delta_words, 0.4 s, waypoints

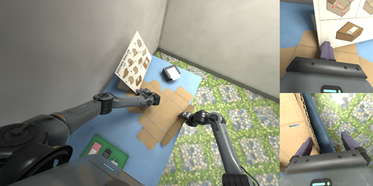R 357 863 110, -7 99 8, 73 10 -68, 94. L -18 841 347, -61 57 56, 68 0 74, 0. Base. Camera 1673, 0 93 37, 100 0 0

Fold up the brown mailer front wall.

R right 12 down 17 near 34 tipnear 5 cw 2 tipright 4 L left 15 down 8 away 6 ccw 1 tipleft 1 open 1 B500500500
